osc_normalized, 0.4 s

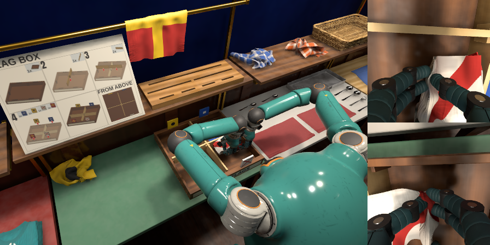R 427 -128 844, 15 1 -99, -99 0 -15, 0, tips 0 -9 145, 12 4 147, -12 9 145. L 428 -33 845, 16 -1 -99, 99 0 16, 0, tips 0 10 145, 12 -6 147, -12 -8 147. Base. Camera -107 522 1795, 61 -34 -71, -48 -88 2

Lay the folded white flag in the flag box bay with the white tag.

[-0.151, 0.002, -0.154, 0.002, 0.105, 0.001, 1.00, 0.000, 0.000, 0.000, 0.000, 0.000, 0.000, 0.000, 0.000, 0.000, -0.150, -0.001, -0.153, -0.005, 0.111, -0.003, 1.00, 0.000, 0.000, 0.000, 0.000, 0.000, 0.000, 0.000, 0.000, 0.000, 0.000, 0.000, 0.000]
